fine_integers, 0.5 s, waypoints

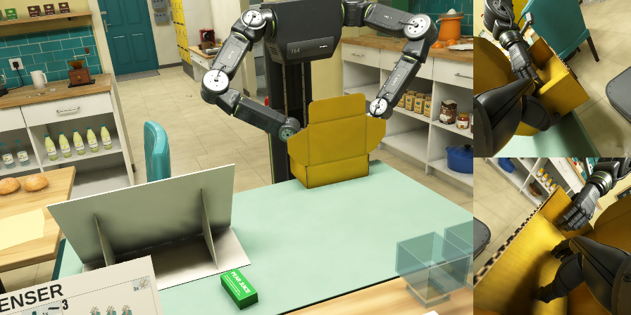R 390 -110 14, 11 -1 -99, 21 98 1, 69, tips 13 -2 104, 18 80 105, 4 80 105, -11 80 102, -23 81 89. L 379 36 27, 0 0 -100, -5 100 0, 14, tips 13 -31 102, 17 -56 105, 3 -58 105, -10 -61 102, -23 -59 92. Base. Camera 1531 -678 636, -90 21 -39, 28 95 -11
38997,-11015,1391,3170,30170,-36,6938,1277,-184,10393,1766,8016,10467,384,8013,10500,-1054,7986,10228,-2331,8080,8947,37886,3632,2734,-796,31402,73,1374,1265,-3063,10235,1714,-5629,10465,292,-5766,10465,-999,-6084,10177,-2347,-5903,9198,0,0,0

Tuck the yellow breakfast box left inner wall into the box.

38892,-11176,350,3142,30169,19,6635,1305,116,10510,1788,7906,10503,378,7974,10512,-1052,7919,10261,-2330,8093,8900,37925,3716,2691,-812,31406,69,0,1456,-5019,9479,1665,-4155,10046,356,-4369,10077,-996,-5520,10075,-2329,-5458,9178,-7,2,-1
